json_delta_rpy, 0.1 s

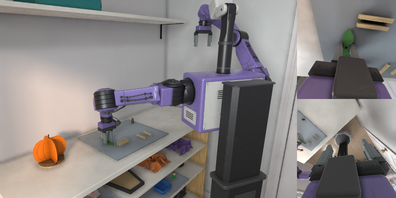R 538 -199 555, 0 0 -100, 0 -100 0, 94. L 396 494 21, 0 0 -100, 42 -91 0, 25. Base. Camera -780 662 599, 91 -32 -27, -34 -94 0

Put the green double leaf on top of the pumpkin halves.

{"left": {"position": {"x": -1.2, "y": 3.7, "z": 11.4}, "rotation": {"roll": 0.0, "pitch": 0.0, "yaw": -1.3}, "grip": 0.00}}
